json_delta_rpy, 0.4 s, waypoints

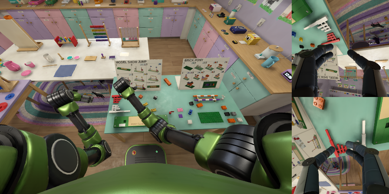R 555 145 906, 7 14 -99, -99 15 -5, 26, tips 0 -22 145, 12 21 146, -12 21 146. L 479 392 984, 41 -25 -88, 47 88 -4, 35, tips 0 27 146, 12 -26 147, -12 -26 147. Base. Head -2 58. Camera 102 -1 1574, 53 -2 -85, -4 -100 0

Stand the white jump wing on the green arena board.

{"right": {"position": {"x": -97.7, "y": 47.6, "z": -95.1}, "rotation": {"roll": -0.6, "pitch": 7.9, "yaw": 9.7}, "thumb": {"thumb_x": 0.0, "thumb_y": -0.2, "thumb_z": 0.1}, "index": {"index_x": 0.0, "index_y": 0.3, "index_z": 0.1}, "middle": {"middle_x": 0.0, "middle_y": 0.3, "middle_z": 0.1}}, "left": {"rotation": {"roll": 0.1, "pitch": 0.0, "yaw": 0.0}, "thumb": {"thumb_x": 0.0, "thumb_y": 0.5, "thumb_z": 0.4}, "index": {"index_x": 0.0, "index_y": -0.4, "index_z": 0.1}, "middle": {"middle_x": 0.0, "middle_y": -0.4, "middle_z": 0.1}}, "base": {"forward": -0.1, "left": -0.2, "turn_left": 0.0}, "head": {"pan": -0.2, "tilt": 0.0}}
